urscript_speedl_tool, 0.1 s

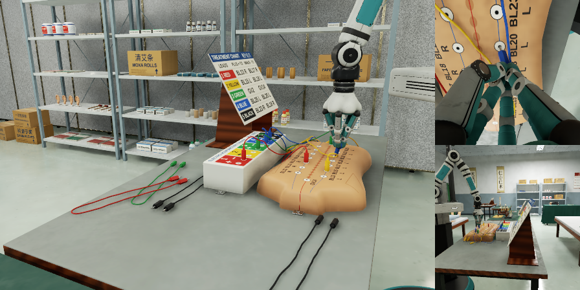R 362 280 1021, 0 100 0, 12 0 -99, 3, tips 0 -11 147, 7 -2 150, 6 7 151, -6 6 149, -8 -3 151. Base. Camera 395, 0 27 96, 100 1 0

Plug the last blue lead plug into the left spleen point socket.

speedl(in_tool([0.008, -0.023, 0.015, 0.00, 0.00, 0.00]), a=5)
rq_move(255)
set_thumb([0.000, 0.000, 0.000])
set_index([0.000, 0.000, 0.000])
set_middle([0.000, 0.000, 0.000])
set_ring([0.000, 0.000, 0.000])
set_little([0.000, 0.000, 0.000])
set_base([0.000, 0.000, 0.00])
